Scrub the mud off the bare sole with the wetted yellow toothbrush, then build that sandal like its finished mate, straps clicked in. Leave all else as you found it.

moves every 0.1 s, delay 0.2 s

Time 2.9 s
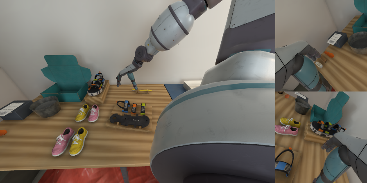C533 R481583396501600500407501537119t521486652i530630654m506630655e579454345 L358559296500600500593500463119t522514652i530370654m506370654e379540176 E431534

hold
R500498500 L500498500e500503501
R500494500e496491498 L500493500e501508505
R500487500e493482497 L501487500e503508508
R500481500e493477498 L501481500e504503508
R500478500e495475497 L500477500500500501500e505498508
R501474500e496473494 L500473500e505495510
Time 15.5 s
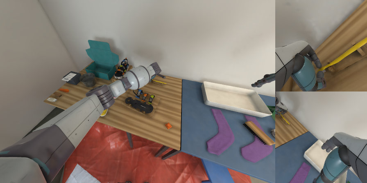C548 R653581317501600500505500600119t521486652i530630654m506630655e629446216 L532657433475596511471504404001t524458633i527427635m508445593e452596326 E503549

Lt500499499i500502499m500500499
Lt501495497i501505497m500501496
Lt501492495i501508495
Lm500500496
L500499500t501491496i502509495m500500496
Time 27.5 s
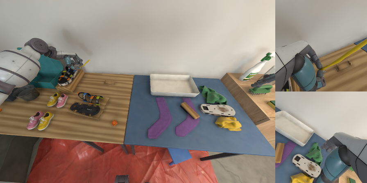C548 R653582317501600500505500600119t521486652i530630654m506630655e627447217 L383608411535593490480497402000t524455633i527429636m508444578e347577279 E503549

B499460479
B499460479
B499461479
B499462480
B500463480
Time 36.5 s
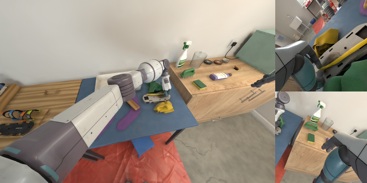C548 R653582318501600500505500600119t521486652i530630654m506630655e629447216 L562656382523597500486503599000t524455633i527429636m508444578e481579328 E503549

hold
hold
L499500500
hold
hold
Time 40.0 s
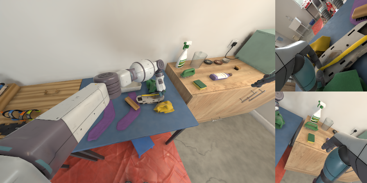C548 R653581317501600500505500600119t521486652i530630654m506630655e629446216 L553656381523597500487503599000t523455633i527429636m508444578e464579332 E503549

L515498499501501500500t503490496
L506495495
L500496494501494500500
L500498494500486500500
L499500494499481499500
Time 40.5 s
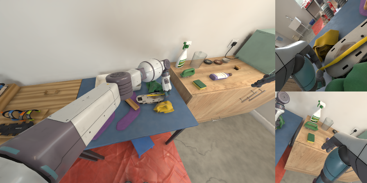C548 R653582317501600500505500600119t521486652i530630654m506630655e629446216 L562655380522597500487503599000t523455633i527429636m508444578e479577329 E503549

L500500493499482499500e461510503
L500504493
L500506493500500499500
L491506494
L480503496
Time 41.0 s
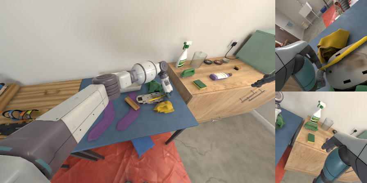C548 R653581317501600500505500600119t521486652i530630654m506630655e629446216 L562655377522597505463503593000t523455633i527429636m508444578e462581331 E503549

L468502496
L462502496e460503501
L465502496e464501500
L475502497
L495502499
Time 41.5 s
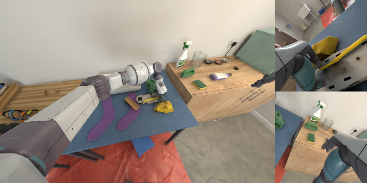C548 R653582318501600500505500600119t521486652i530630654m506630655e629447216 L549656375522597506465502594000t523455633i527429636m508444578e449584332 E503549

L514501502
L530501504
L537501505
L534501505e540494500
L525501504e530494500
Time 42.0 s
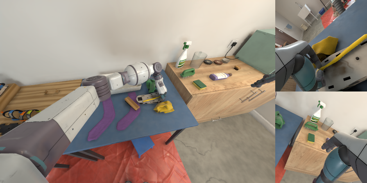C548 R653582318501600500505500600119t521486652i530630654m506630655e629447217 L553656375522597505465503594000t524455633i527429636m508444578e449584332 E503549

L505502501
L485502497
L469502496
L462502496
L464502496e462502500
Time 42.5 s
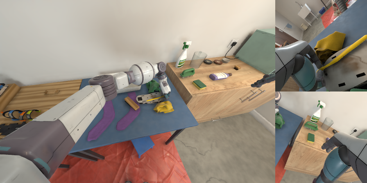C548 R653582318501600500505500600119t521486652i530630654m506630655e629447217 L557656376522597505465503594000t523455633i527429636m508444578e457583332 E503549

L474502497e473500500
L494502500
L514501502
L530501504
L537501505
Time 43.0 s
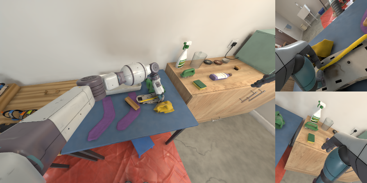C548 R653582318501600500505500600119t521486652i530630654m506630655e630447217 L546656375523597505465503594000t524455633i527429636m508444578e443584332 E503549

L534501504
L526500504e531493500
L514492502e514491503
L504483501501501500500
L497477499500503500500
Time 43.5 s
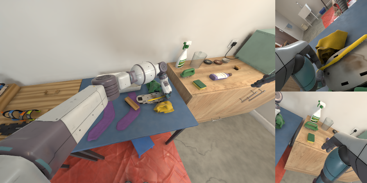C548 R653582318501600499505500600119t521486652i530630654m506630655e629447217 L562656377522597505465503594000t524455633i527429636m508444578e461582331 E503549

L494474497500505500500
L493474495500507500500
L492475495500507500500
L495484497500505500500
L498495499
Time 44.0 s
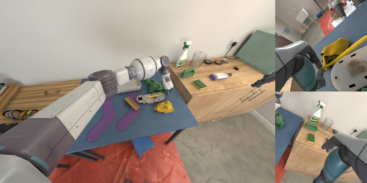C548 R653582317501600500505500600119t521486652i530630654m506630655e629447216 L560643375522597504473502596000t524455633i527429636m508444578e459577333 E503549

L500500500499500500500
hold
L498502499
L484507498e484501501
L468513497500499501500e468505500
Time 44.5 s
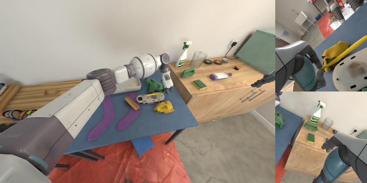C548 R653582317501600500505500600119t521486652i530630654m506630655e629447216 L559640374523597503476503597000t524455633i527429636m508444578e457576334 E503549

L457516497499498501500e458509498
L454519496499498501500e457512496
L457517497e461509495
L464515496499499501500
L475514497499499501500
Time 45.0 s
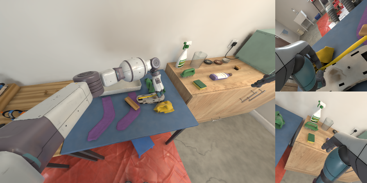C548 R653582317501600500505500600119t521486652i530630654m506630655e630447216 L540648373521598503473503596000t524455633i527429636m508444578e441579333 E503549

L485514498
L493512500
L497512500
L499508500500500501500
L500503500
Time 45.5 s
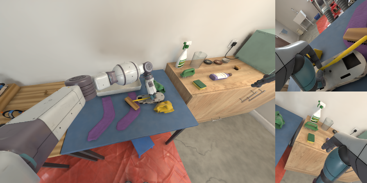C548 R653582318501600500505500600119t521486652i530630654m506630655e629447216 L530655372520598503472503596000t524455633i527429636m508444578e430583331 E503549

hold
hold
L507502501
L515501503
L523501504e522498503
L527501504e526497504
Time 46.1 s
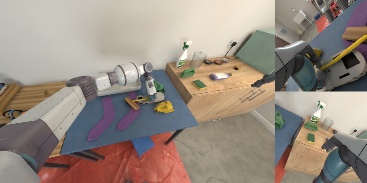C548 R653582318501600500505500600119t521486652i530630654m506630655e629447217 L531656372520598503472503596000t524455633i527429636m508444578e432584331 E503549

L525501503e524498502
L518501502e518499501
L504502501e504500500
L490502499e489501499
L478502498e477502498
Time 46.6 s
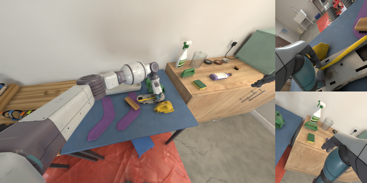C548 R653582317501600500505500600119t521486652i530630654m506630655e629446216 L542656373519598502472503596000t524455633i527429636m508444578e443583332 E503549

L472502497e471502497
L474502497e474502496
L481502498e482501497
L496502500e496500499
L509501501e509500501
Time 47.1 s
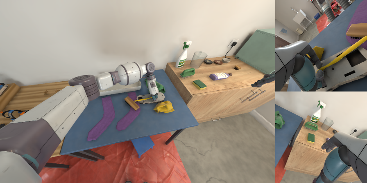C548 R653581317501600500505500600119t521486652i530630654m506630655e629446216 L533656372520598503472503596000t523455633i527429636m508444578e434583331 E503549

L521501503e521500502
L527501504e527500502
L525501503e525499501
L518501503
L504502501
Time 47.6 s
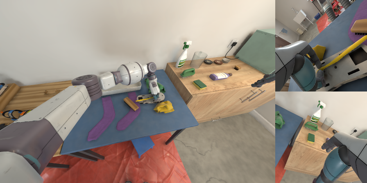C548 R653581317501600499505500600119t521486652i530630654m506630655e629446216 L538656373520598503472503596000t524455633i527429636m508444578e439583332 E503549

L490502498
L478502497
L472502497
L473502497e473500497
L479502497e479499498
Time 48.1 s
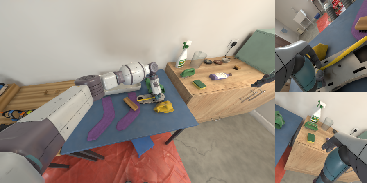C548 R653582317501600500505500600119t521486652i530630654m506630655e629447216 L538656373520598503472503596000t523455633i527429636m508444578e439583332 E503549

L488502499
hold
hold
hold
L500499503500497500500t504490496
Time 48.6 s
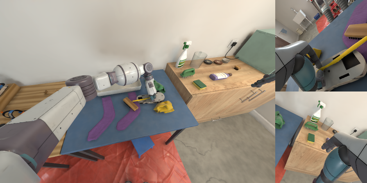C548 R653582317501600500505500600119t521486652i530630654m506630655e629447216 L530656372520598503472503596000t523455633i527429636m508444578e431583331 E503549

L500496506500497499500
L499496508500505499500
L499498507500514499500
L500499506500519500500
L500500506500518501500
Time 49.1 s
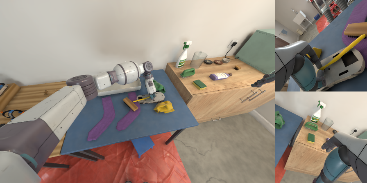C548 R653581317501600500505500600119t521486652i530630654m506630655e629446216 L530655374521598502476503597000t525456634i527429636m508444578e432583331 E503549

L499503507
L499506507501500501500
L505504505e507498501
L512502503e514497501
L522502503e523498501
